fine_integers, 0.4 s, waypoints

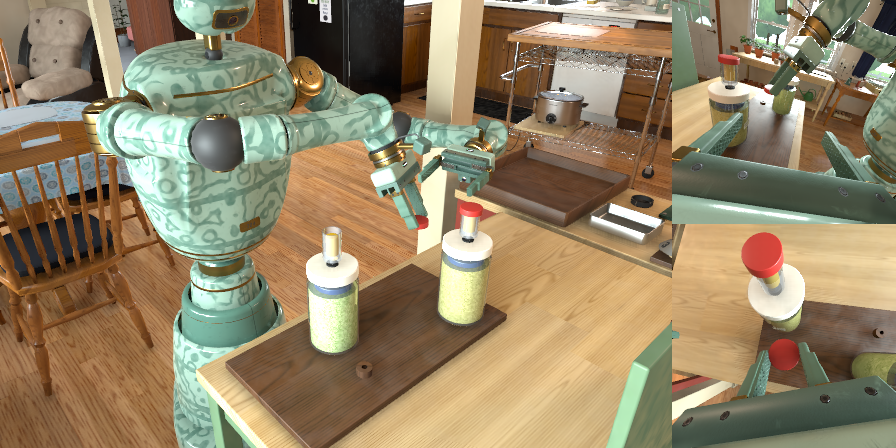R 564 109 209, 44 15 -89, 30 -95 -1, 40. L 517 274 214, 9 -97 -20, -100 -9 0, 110. Base. Camera 1130 -659 701, -63 61 -47, 70 71 -2
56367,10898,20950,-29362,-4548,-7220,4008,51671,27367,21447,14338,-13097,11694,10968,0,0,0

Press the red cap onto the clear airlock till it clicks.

54769,-2783,28073,-29461,-4467,-7224,3026,51684,27327,21455,14346,-13084,11706,11000,18,16,-2
